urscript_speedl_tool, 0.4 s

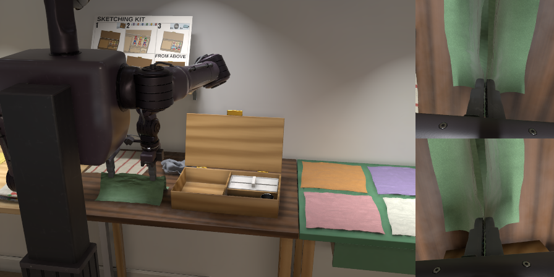R -212 734 1496, 1 100 8, 17 -8 98, 2. L -373 732 1521, 1 100 9, -18 9 -98, 2. Base. Camera 814, 0 36 93, 100 1 0

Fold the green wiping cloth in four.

speedl(in_tool([-0.001, 0.074, -0.069, -0.15, 0.00, 0.00]), a=5) # right
rq_move(249) # right
speedl(in_tool([-0.003, -0.076, -0.068, 0.16, 0.00, 0.00]), a=5) # left
rq_move(248) # left
set_base([0.000, 0.000, 0.000])
